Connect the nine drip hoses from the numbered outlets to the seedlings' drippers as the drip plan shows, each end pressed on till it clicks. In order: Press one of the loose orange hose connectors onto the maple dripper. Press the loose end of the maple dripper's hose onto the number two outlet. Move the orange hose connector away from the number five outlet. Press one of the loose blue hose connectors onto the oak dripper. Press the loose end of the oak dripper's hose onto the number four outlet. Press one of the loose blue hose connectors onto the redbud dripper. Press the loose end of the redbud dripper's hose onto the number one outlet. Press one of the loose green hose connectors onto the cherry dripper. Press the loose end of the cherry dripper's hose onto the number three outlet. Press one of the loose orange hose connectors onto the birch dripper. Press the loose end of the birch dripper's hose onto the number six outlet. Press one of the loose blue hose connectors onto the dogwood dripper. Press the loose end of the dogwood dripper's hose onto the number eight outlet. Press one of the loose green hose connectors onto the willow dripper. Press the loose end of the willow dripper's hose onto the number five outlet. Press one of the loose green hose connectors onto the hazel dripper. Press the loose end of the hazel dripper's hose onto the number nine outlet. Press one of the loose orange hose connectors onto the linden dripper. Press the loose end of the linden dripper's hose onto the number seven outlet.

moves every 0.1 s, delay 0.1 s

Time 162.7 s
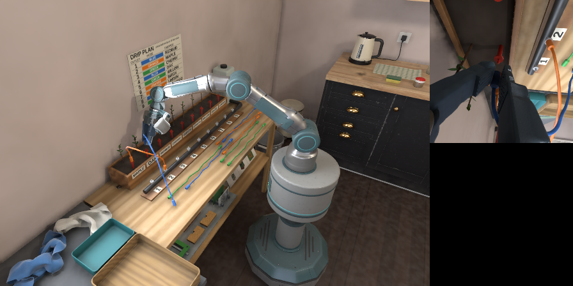C537 R416712530468589467568497427012e529636537

R501505499
hold
hold
hold
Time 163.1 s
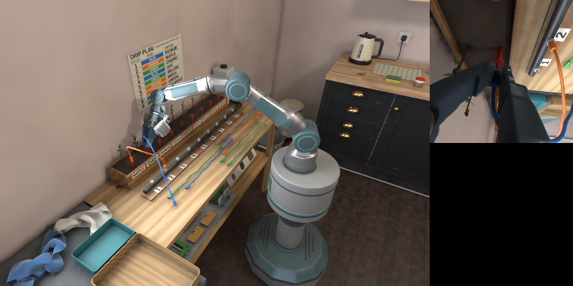C537 R416714530468589467568497427012e529637537

hold
R502499500
hold
hold
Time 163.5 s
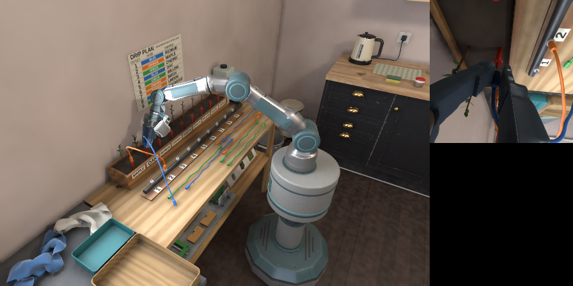C537 R416714530468589467568497427012e529637537

hold
R501499501
R501501502499501500500
R501503502
R502505501
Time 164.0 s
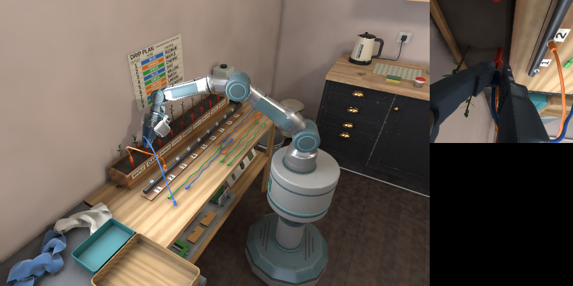C537 R416715530468589466568496427012e529637537

R502505500
R501504500
R501503500
R501504500
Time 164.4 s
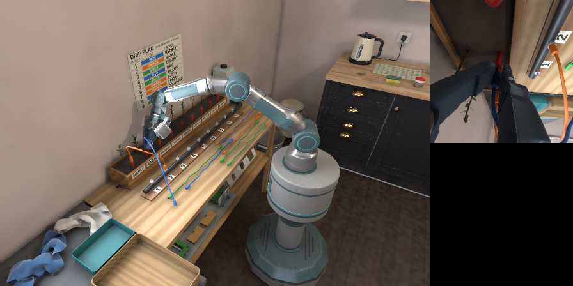C537 R416717530468589466568496426012e528638537

R502505501
R502506501
R502507501
R502508501
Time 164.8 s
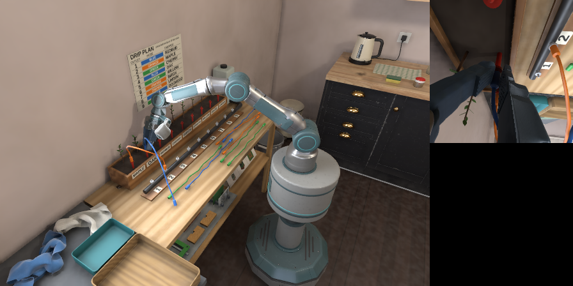C537 R416718530467588466568497427012e528638537

R502509501
R502511501
R502510501
R502512501
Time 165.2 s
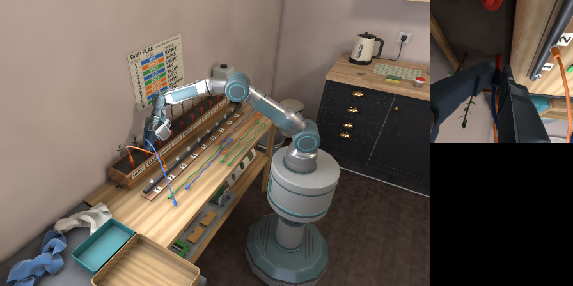C537 R416719530467588466568497427012e528638537

R501499500500500500500
R501499501500500499500
hold
hold
